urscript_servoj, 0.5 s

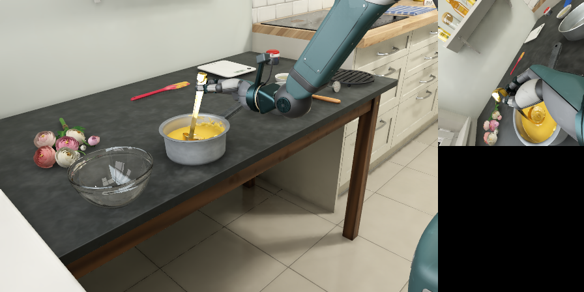R joints -4 27 122 -51 101, 694 78 961, 76 65 0, 63 -74 -24, 0, tips 15 39 124, 24 52 125, 7 53 124. Torso joints 489. Camera 27 646 1247, 65 -61 -45, -69 -72 -3
servoj([-0.0756, 0.4722, 2.1231, -0.8862, 1.7652])
rq_move(255)
set_thumb([0.015, 0.039, 0.124])
set_index([0.024, 0.052, 0.125])
set_middle([0.007, 0.053, 0.124])
set_torso([0.489])

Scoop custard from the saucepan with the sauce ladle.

servoj([-0.0597, 0.5048, 2.1207, -0.9152, 1.7004])
set_thumb([0.016, 0.050, 0.120])
set_index([0.022, 0.045, 0.122])
set_middle([0.005, 0.046, 0.121])
